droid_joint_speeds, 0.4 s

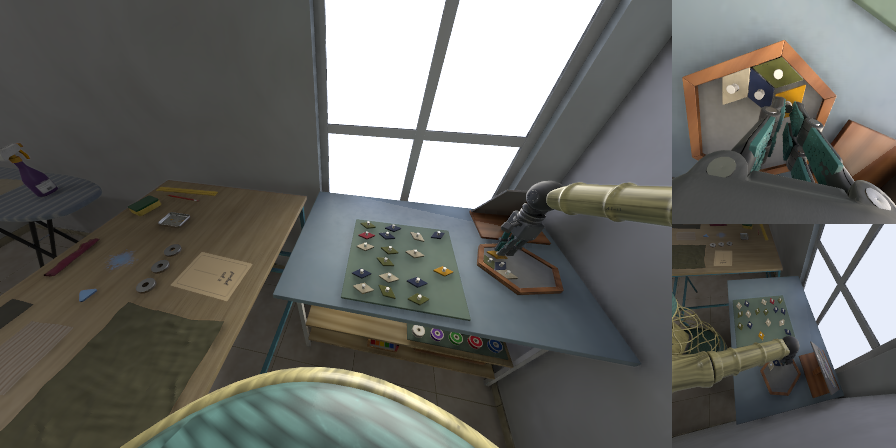R joints 113 31 41 80 120 60 -82, 879 -262 62, 0 0 -100, 91 42 1, 10. Torso joints 613. Camera 125 37 669, 67 33 -67, 45 -89 0

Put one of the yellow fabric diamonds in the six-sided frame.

[-0.04, -0.01, 0.00, -0.01, -0.02, -0.03, 0.01, 1.00, 0.000]
